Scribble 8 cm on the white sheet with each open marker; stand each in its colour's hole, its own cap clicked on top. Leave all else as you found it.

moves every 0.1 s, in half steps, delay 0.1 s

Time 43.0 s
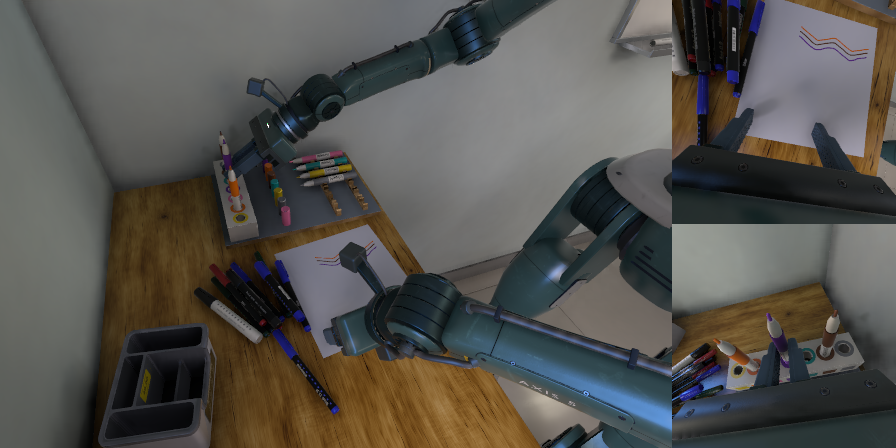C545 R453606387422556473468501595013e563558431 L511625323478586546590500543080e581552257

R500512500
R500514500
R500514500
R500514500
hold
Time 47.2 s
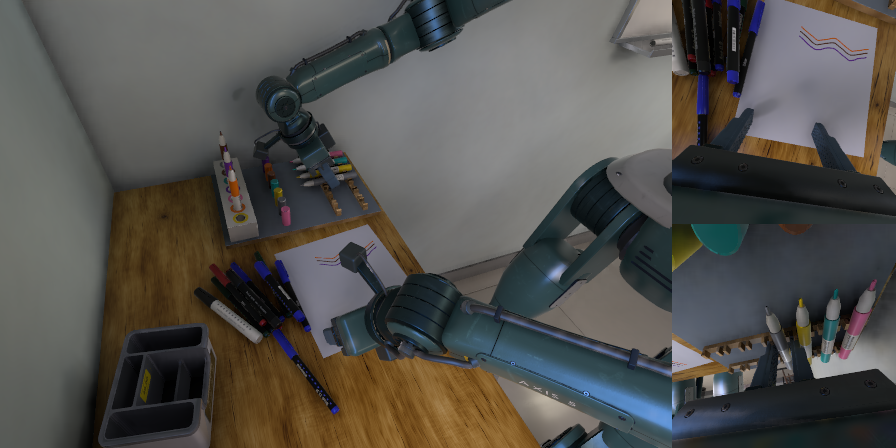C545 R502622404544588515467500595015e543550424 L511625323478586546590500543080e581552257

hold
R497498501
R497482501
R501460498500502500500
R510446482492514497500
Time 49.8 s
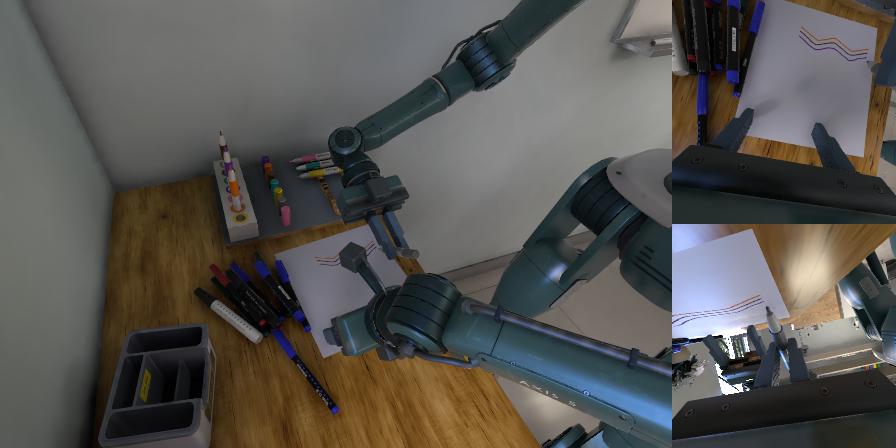C545 R528614348539534415591500542013e570567423 L511625323478586546590500543080e581552257

R500506500
R498512499
R489510488
R481508475
R477506467
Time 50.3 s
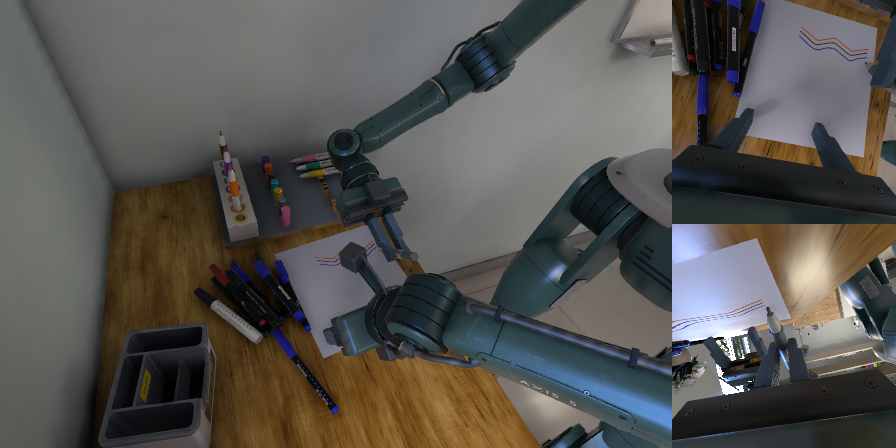C545 R527615347539535415591499542013e568568421 L511625323478586546590500543080e581552257

R475504468 L503516499
R470502482
R464504494 L503514499
R460504501
R460504501
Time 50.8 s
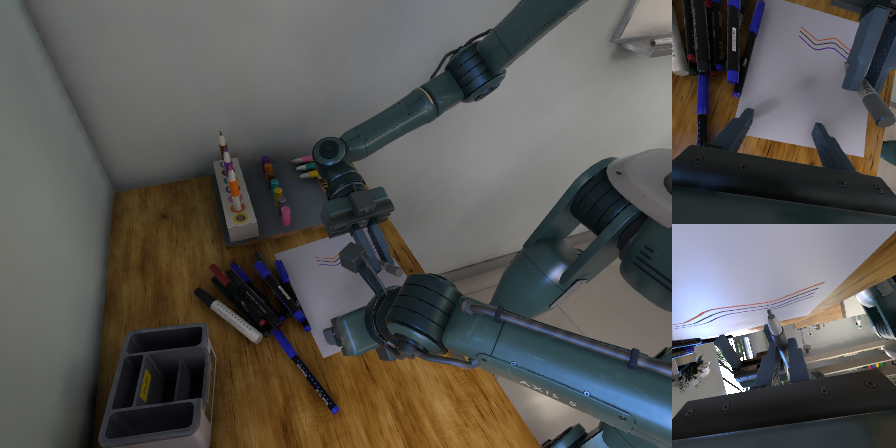C545 R520616342539534415591500542013e562569415 L511625323478586546590500543080e581552257

R465504491
R472506476
R477506469
R477504469
R471502480
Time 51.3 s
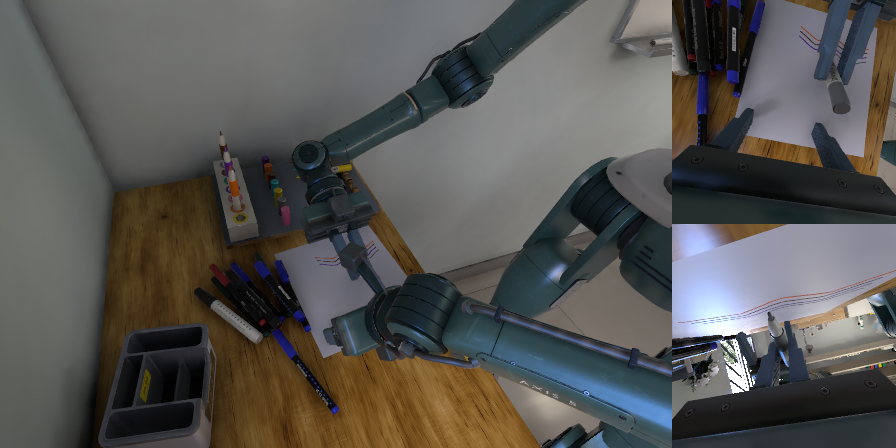C545 R512616338539535415591500541013e556569409 L511625323478586546590500543080e581552257

R464502494500498500500
R461504504
R463504504
R476504503
L503516499
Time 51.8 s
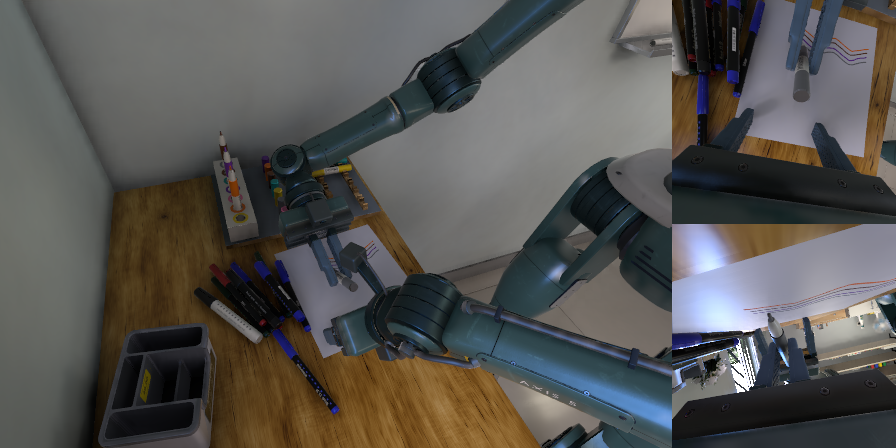C545 R503616336539534415591500542013e547567401 L511625323478586546590500543080e581552257

hold
hold
R497484503499500502500
R496464507500500506500
R487460521503500524500
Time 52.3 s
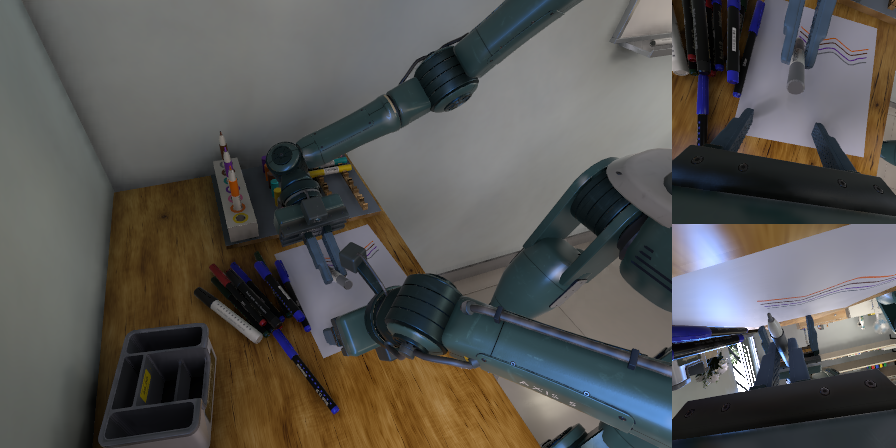C545 R503614337539535415591501542013e548567402 L511625323478586546590500543080e581552257

R478472539503500541500 L503514499
R468484557504498558500e527480570
R463494566506498570500
R460496569506498576500
R458496575508498578500
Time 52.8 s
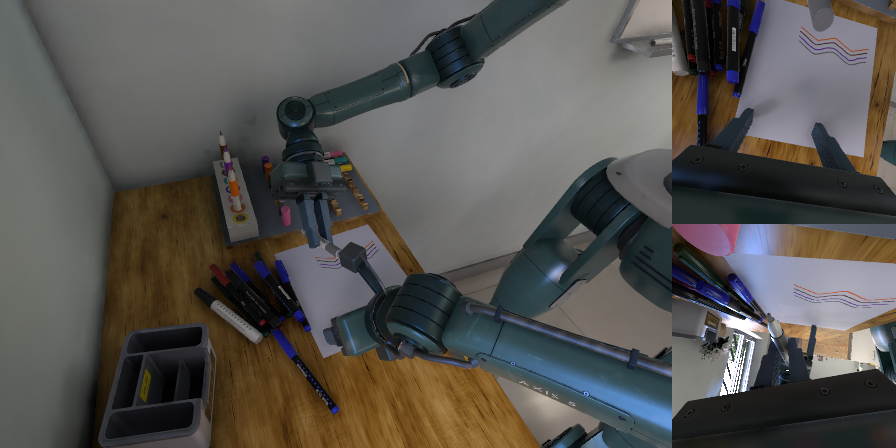C545 R495609351515555418577546544013e556563421 L511625323478586546590500543080e581552257

R456494576509498579500
R455492578515496577500
R452490581521494575500
R449488584528494573500
R447486588537492567500
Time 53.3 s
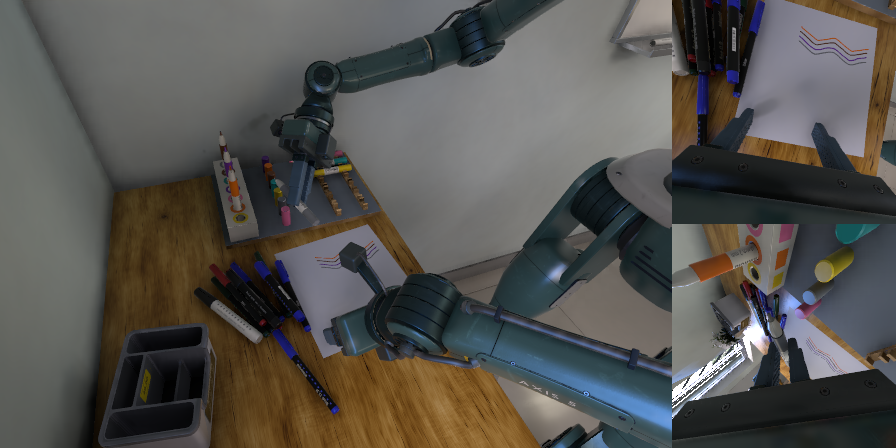C545 R483606371476564427530576557013e568558433 L511625323478586546590500543080e581552257

R444484593546492564500
R442482592554492554500
R442482592562494548500
R442480590566496541500
R443478589569498540500
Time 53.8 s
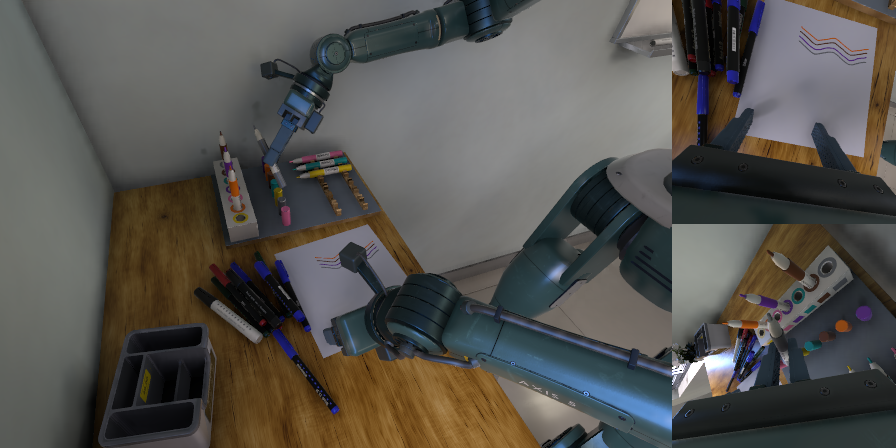C545 R469601395446574461494543590013e569549441 L511625323478586546590500543080e581552257

R439478581565498539500
R436486565555500537500
R430500533535502535500
R430512502515502530500
R440516484503502522500
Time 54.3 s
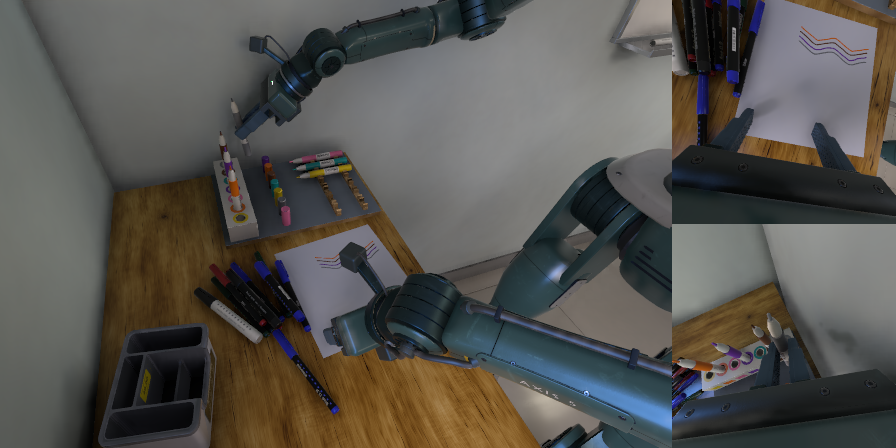C545 R452598409423563490488501599013e565553437 L511625323478586546590500543080e581552257

R457514484499500515500
R479510489497500508500
hold
hold
R498502499500500500500
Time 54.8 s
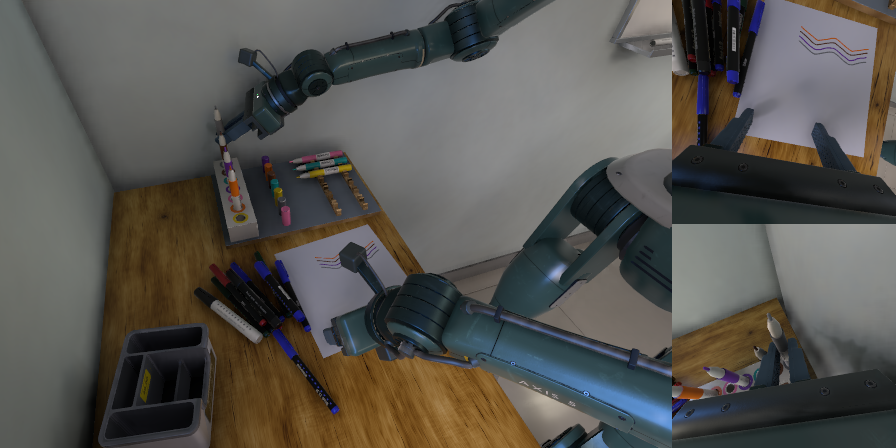C545 R446600407418557490488500599013e563557432 L511625323478586546590500543080e581552257

R498502499
hold
R499506502
R499510504500498500500
R497514501
R498514499
R499514497
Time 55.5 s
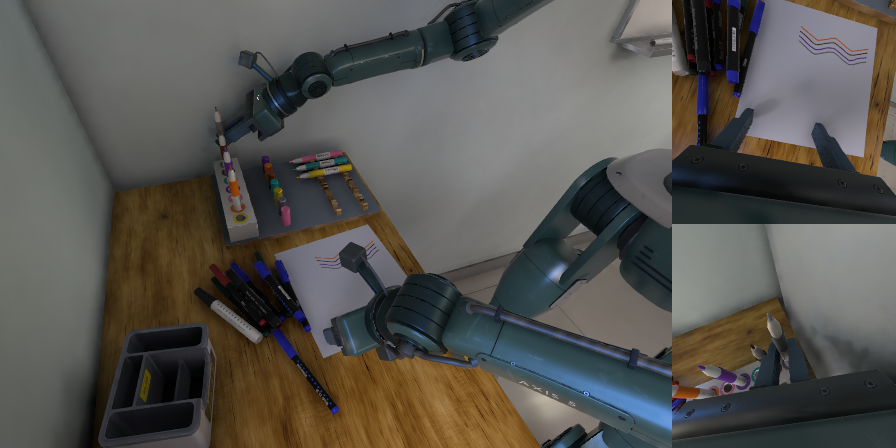C545 R446602407418557489487500599013e562557431 L511625323478586546590500543080e581552257

R500512500
R500514500
R500514500
R500514500
R500512500
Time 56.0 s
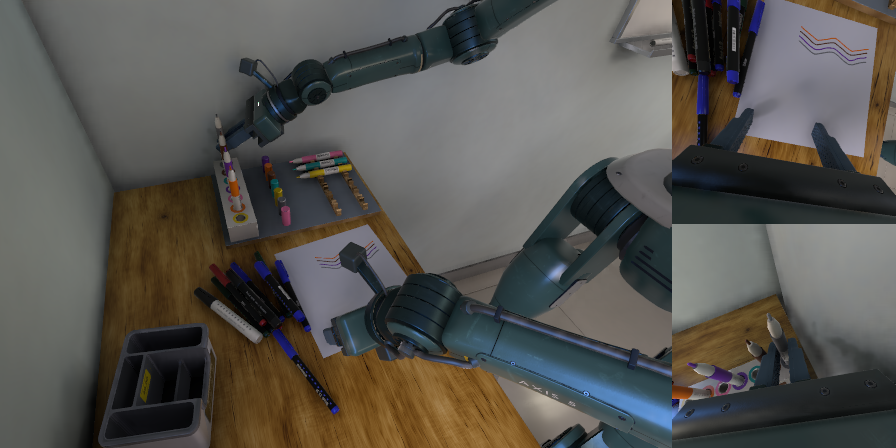C545 R446605407418556489487500599013e562558430 L511625323478586546590500543080e581552257

R500512500
R500514500
R500514500
R501512498
R501512498
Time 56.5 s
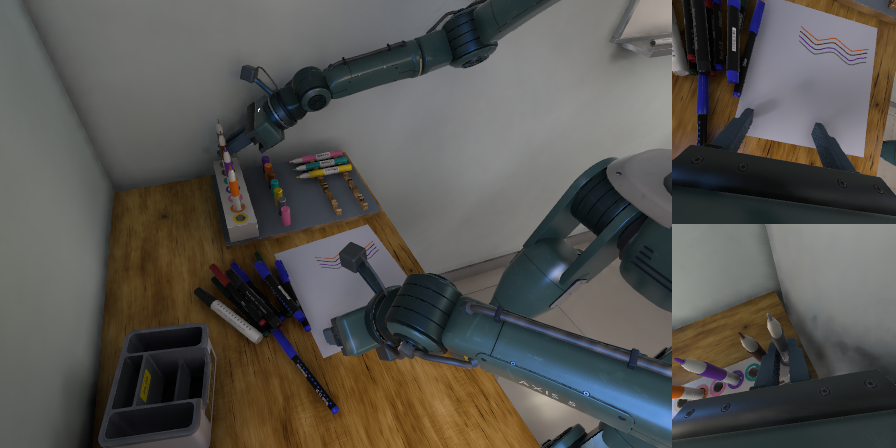C545 R446608407418556489487500599013e562559429 L511625323478586546590500543080e581552257

R502512501
R502510501
hold
hold
hold
